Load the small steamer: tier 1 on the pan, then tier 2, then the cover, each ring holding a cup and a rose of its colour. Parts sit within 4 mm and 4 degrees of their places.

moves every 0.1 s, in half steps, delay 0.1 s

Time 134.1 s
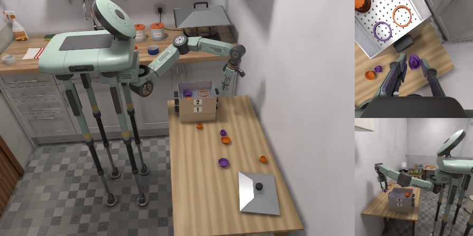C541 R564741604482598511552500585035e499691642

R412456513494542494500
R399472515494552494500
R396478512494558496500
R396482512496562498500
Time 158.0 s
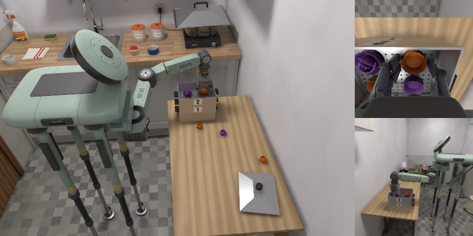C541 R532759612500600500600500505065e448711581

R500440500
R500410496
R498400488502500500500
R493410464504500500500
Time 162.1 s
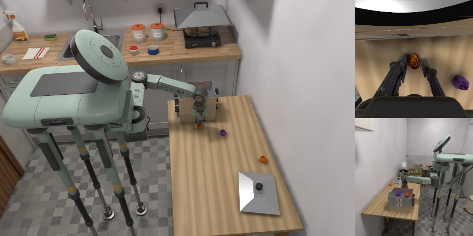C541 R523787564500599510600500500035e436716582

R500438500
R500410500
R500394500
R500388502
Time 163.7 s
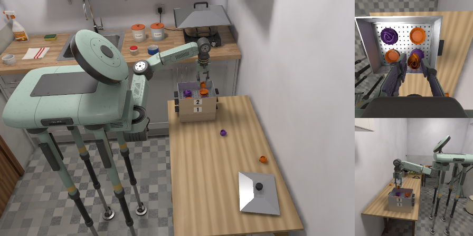C541 R530732600500600504600500504035e444696576

R514558569
R507564540
R503552516
R500530502
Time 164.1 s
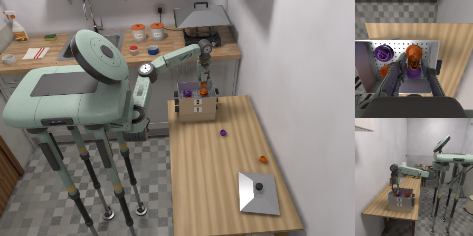C541 R532743612499600504600500505035e450701578

hold
hold
hold
R500520500
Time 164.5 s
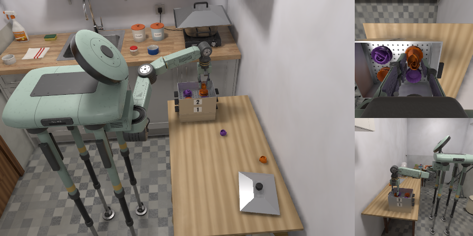C541 R532745612500600505600500505035e449703578

R500538500
R500546500
R502536500
R500524500
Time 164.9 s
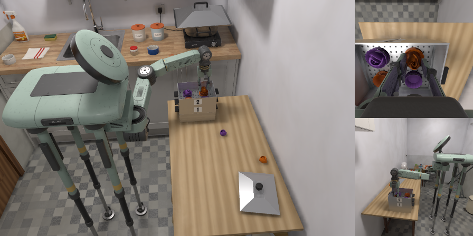C541 R532752612500600505600500505035e448706579

R500516500
R500508500
R500504500500500500513
hold
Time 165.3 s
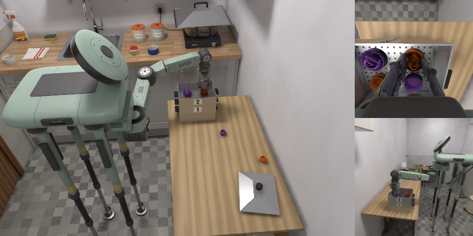C541 R532755612500600505600500505035e448708580

hold
hold
hold
hold
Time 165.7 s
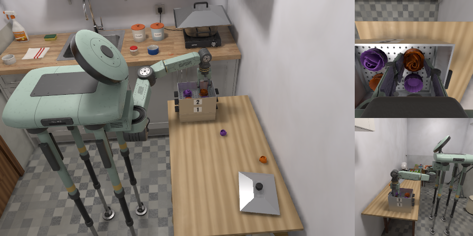C541 R532755612500600505600500505048e448708580

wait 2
R500472500
R500442498
R504414490
R509408476
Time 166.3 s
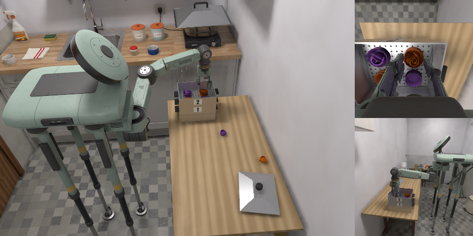C541 R532748612500600505600500505048e448705579

R520420451
R530444427498500500500
R537476411
R539496401496500500500
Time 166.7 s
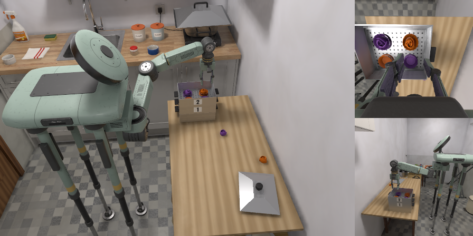C541 R537733601500600505600500505048e452697576

R539510397494500500500
R541512397494500500508
R539514405
R537516407496500500500
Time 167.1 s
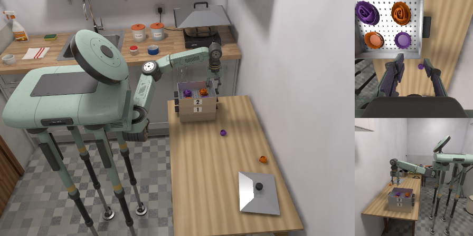C541 R545735580500600502600500505049e456696575

R529532425496500500500
R524554439
R524576443
R524582443
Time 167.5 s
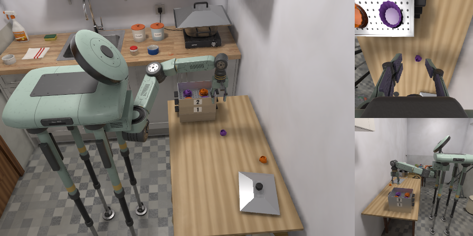C541 R551743565500600501600500505056e462698574

R524588441
R524588443
R522590449
R518584455
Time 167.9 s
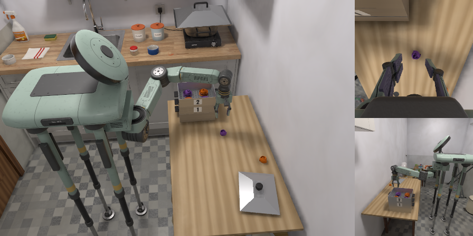C541 R556761553500600500600500505056e468706575

R511568472
R505550484
R502526496
R500510498
